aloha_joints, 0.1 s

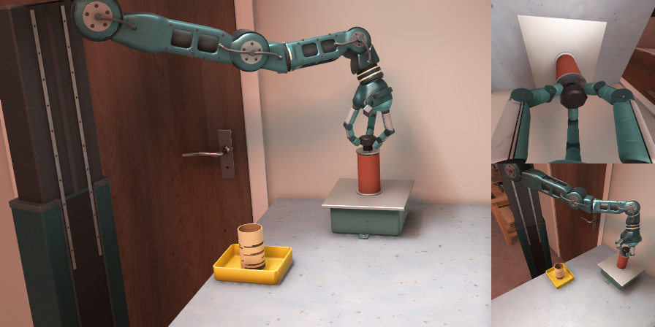R joints -47 65 30 -21 -78 -116, 502 447 1104, -21 15 -97, -94 23 24, 38, tips 0 -27 152, 24 14 152, -24 14 153. Torso joints 835. Base. Camera 1188 -1131 1570, -53 80 -28, 84 53 -8
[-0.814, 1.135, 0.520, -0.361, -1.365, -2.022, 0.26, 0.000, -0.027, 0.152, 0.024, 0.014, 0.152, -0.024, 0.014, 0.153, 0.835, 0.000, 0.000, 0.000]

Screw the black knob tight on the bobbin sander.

[-0.816, 1.128, 0.540, -0.406, -1.584, -1.519, 0.16, 0.000, -0.011, 0.145, 0.005, 0.002, 0.142, -0.003, 0.002, 0.142, 0.835, 0.000, 0.000, 0.000]
